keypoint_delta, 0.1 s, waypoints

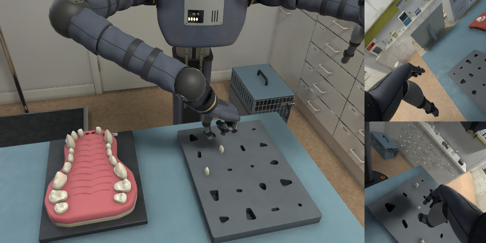R 105 586 678, -1 100 1, 87 0 49, 14, tips 15 26 125, 15 67 126, 7 43 74, -10 40 66, -22 39 60. L 383 358 621, 0 100 0, -8 0 100, 96, tips 15 12 123, 21 -106 124, 4 -106 125, -13 -107 122, -28 -104 102. Base. Camera 682, 1 63 78, 100 -2 0

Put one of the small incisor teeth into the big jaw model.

R511507503496500496504500500t500500500i500501500m500500500r500500500l500500500 L499500500 B500500500
